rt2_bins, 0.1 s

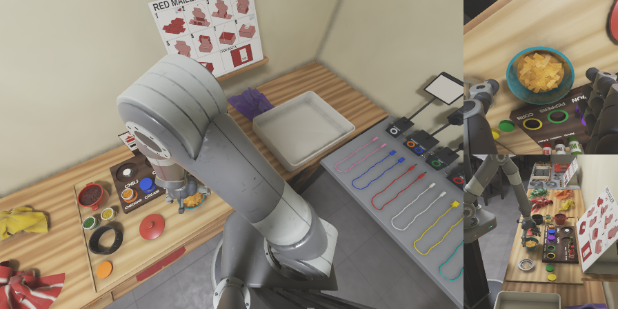R 281 358 104, 12 1 -99, -7 100 0, 140, tips 0 -83 176, 30 81 178, 0 81 178, -30 81 178. Base. Camera 7 159 922, 51 2 -86, 4 -100 0

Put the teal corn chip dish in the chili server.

0 128 129 123 128 128 128 20 128 128 128 128 128 128 128 128 128 128 128 128 128 128 128
